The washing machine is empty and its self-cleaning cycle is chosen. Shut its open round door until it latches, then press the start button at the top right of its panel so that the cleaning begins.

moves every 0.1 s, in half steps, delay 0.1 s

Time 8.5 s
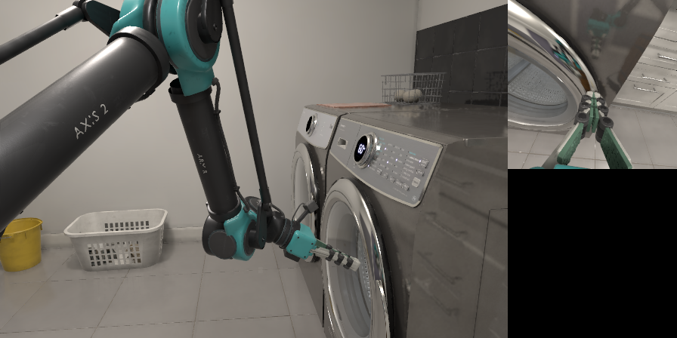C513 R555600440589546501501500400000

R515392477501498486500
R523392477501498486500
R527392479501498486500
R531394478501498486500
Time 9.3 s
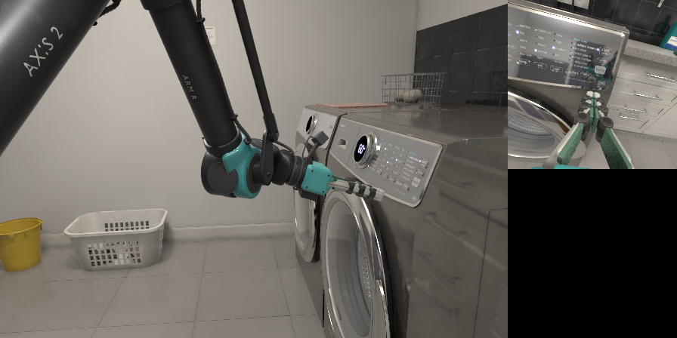C513 R565556432595530503503500400000

R546422492500498492500
R538442496
R528462499
R514480497
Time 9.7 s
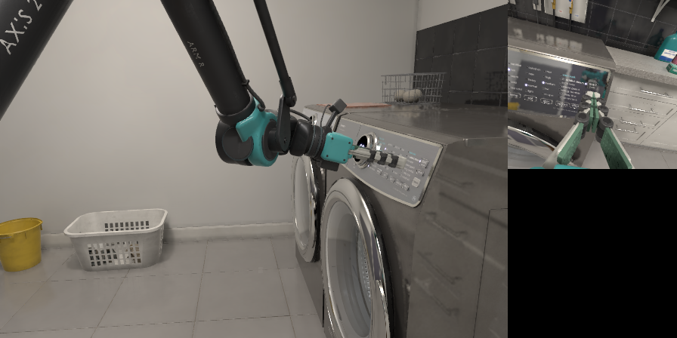C513 R574540430596527504504500400000

hold
hold
hold
hold
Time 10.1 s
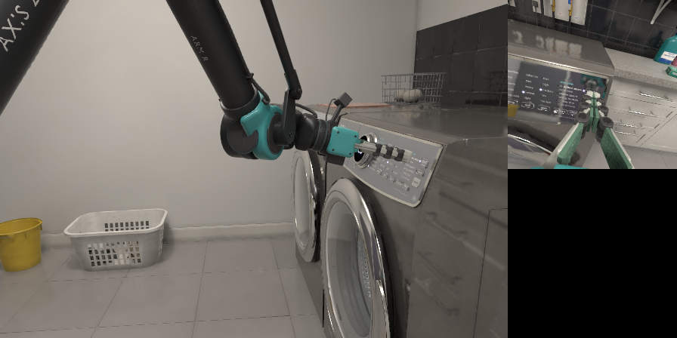C513 R576538429596526504504500400000

hold
R498494498
hold
hold
hold
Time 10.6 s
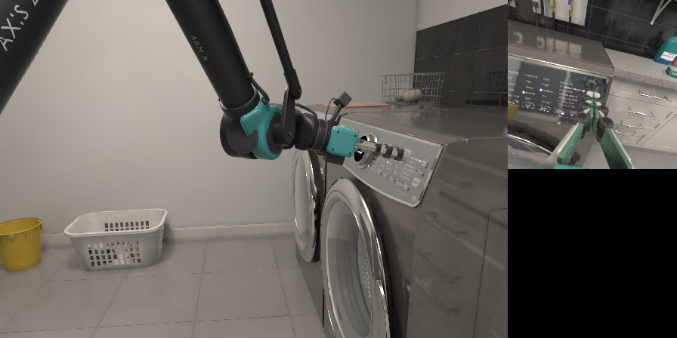C513 R575537429597526504504500400000

R518504501
R536510502
R538510502
R528506501
R520504501
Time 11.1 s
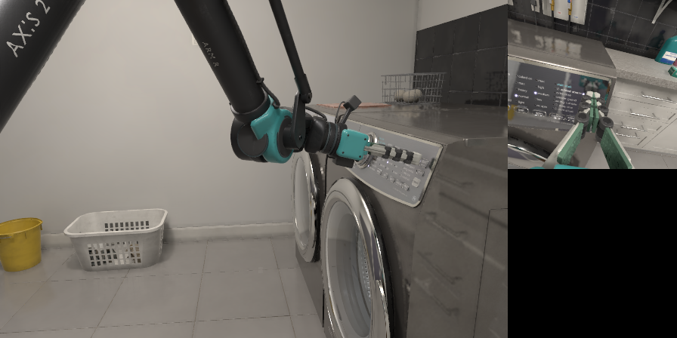C513 R581540430597526504504500400000

R514502499
R508500500
hold
hold
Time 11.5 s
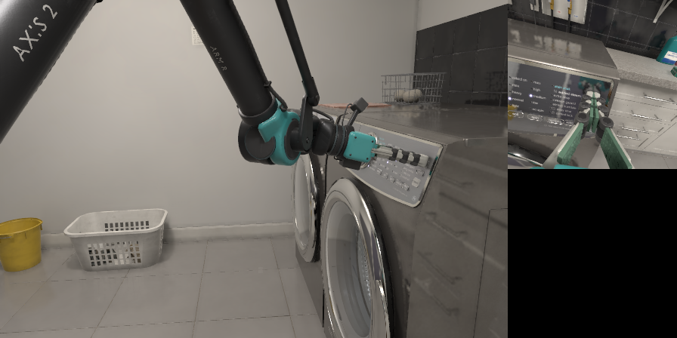C513 R584540430597526504504500400000

R484492497
R462484496500500500540
R432474496500500500540
R414468495502500500540
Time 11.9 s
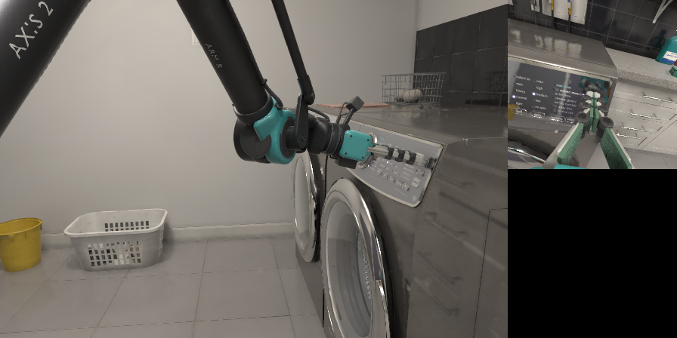C513 R579539430596526504504500400000

R405466493500500500540
R412468495500500500540
R430474496500500500540
R450480497500500500540
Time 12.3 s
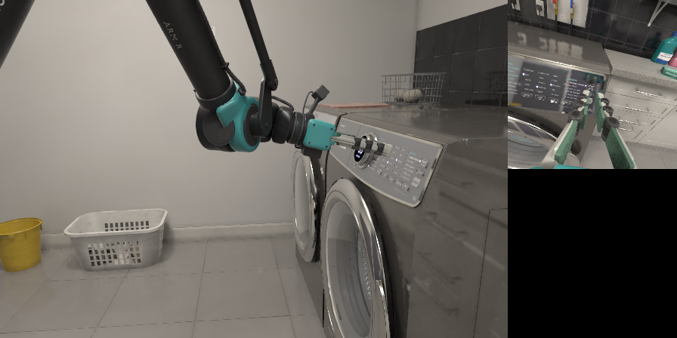C513 R562533429596526504504500400018

R474488495500500500540
R490494499500500498540
R498498498500500498540
R500498500500500500540
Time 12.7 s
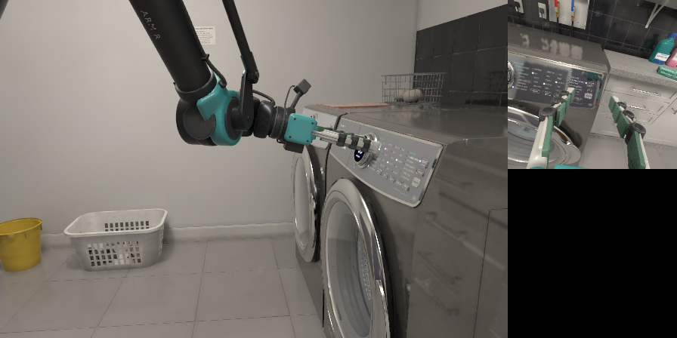C513 R555531429597526504504500400075

R500498498500502500527
hold
R498498498500500500500
R500496498
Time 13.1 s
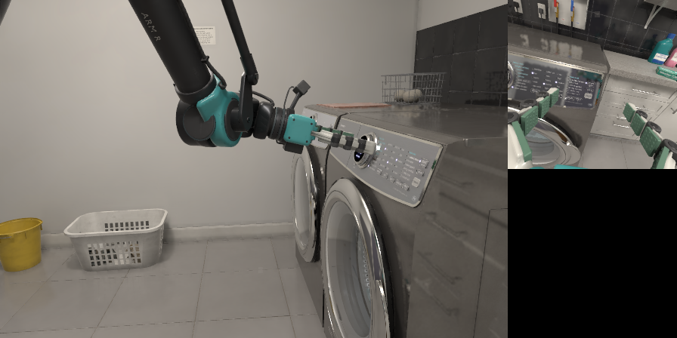C513 R555531429597525504504500400115

hold
hold
hold
hold
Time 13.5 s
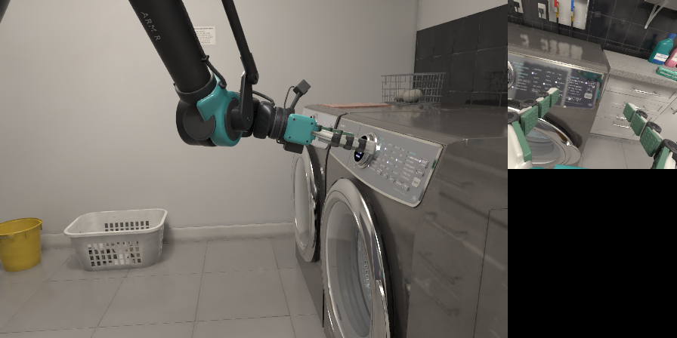C513 R555531429597526504504500400115

hold
hold
hold
hold
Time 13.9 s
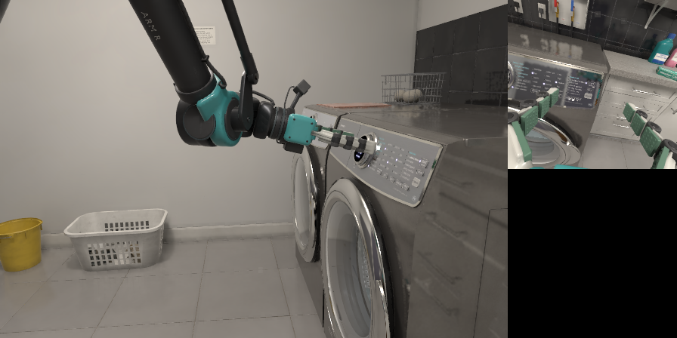C513 R555531429597526504504500400115

hold
hold
hold
hold
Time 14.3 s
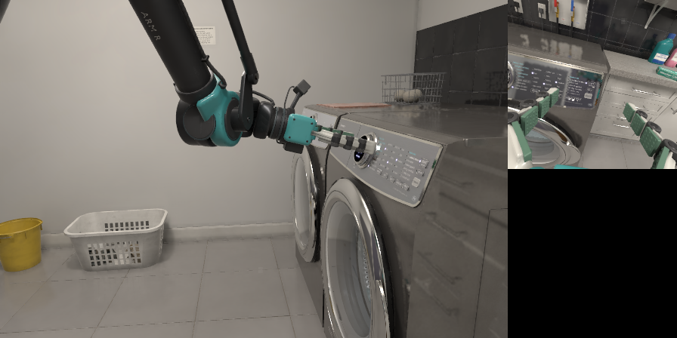C513 R555531429597526504504500400115

hold
hold
hold
hold
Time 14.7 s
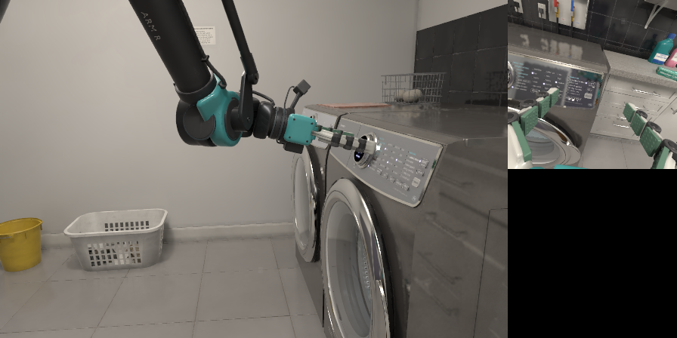C513 R555531429597526504504500400115

hold
hold
hold
hold
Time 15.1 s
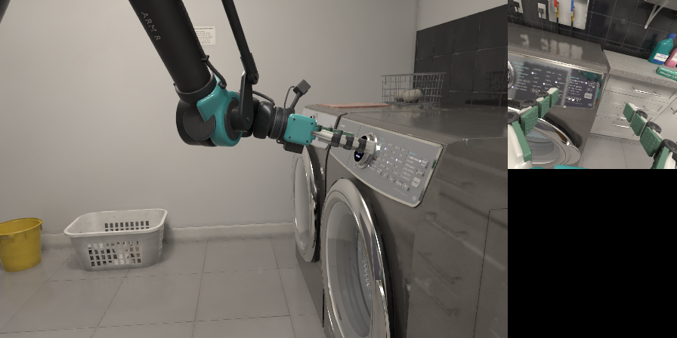C513 R555531429597526504504500400115

done
